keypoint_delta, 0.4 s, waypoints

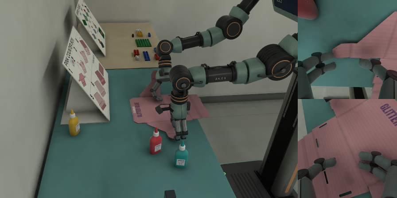R 102 658 1032, 8 81 -58, -96 22 18, 43, tips 0 -31 129, 12 30 131, -12 29 130. L 124 656 811, 2 100 4, -18 -4 98, 47, tips 0 32 129, 12 -35 133, -12 -30 131. Base. Camera 1525, 2 53 85, 100 -3 0

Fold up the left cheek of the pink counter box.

R502511505511496497499503501i500500500m500514506 L499488503497496508495502517t500500500i500509496m500500499 B500500500
